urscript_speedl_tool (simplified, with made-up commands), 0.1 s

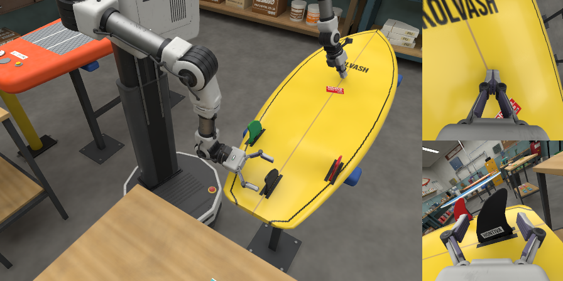R 159 738 619, 84 3 -54, -50 44 -75, 92. L 605 767 1245, 53 85 4, 48 -26 -84, 0. Camera 773, -1 69 73, 100 1 0

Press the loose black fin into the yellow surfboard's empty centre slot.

right: speedl(in_tool([0.083, 0.051, -0.113, 0.00, 0.00, 0.00]), a=5)
right: rq_move(11)
left: speedl(in_tool([0.051, 0.021, -0.100, 0.00, 0.00, 0.00]), a=5)
left: rq_move(154)
